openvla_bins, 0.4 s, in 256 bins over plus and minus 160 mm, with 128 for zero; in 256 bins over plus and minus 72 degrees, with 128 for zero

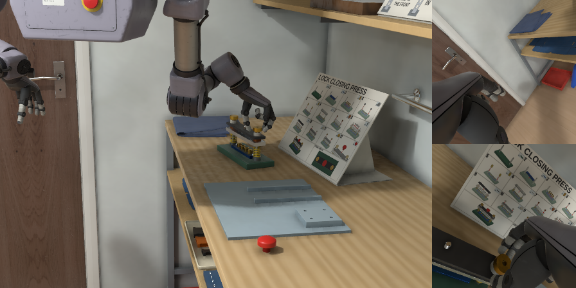R 129 -53 1911, -1 97 25, 98 -4 20, 34, tips 15 23 124, 23 72 125, 5 72 125, -12 41 60, -27 38 54. L -560 -85 1820, -1 96 27, -21 26 -94, 96, tips 15 12 123, 26 -105 124, 5 -106 125, -16 -106 122, -40 -102 103. Base. Camera 589, 1 -96 -27

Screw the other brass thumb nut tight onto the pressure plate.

128 129 128 129 49 107 91 128 128 128 128 128 128 128 127 128 128 128 130 128 128 130 128 128 128 128 128 128 255 128 128 128 128 128 128 128 128 128 128 128 128 128 128 128 128 128 128
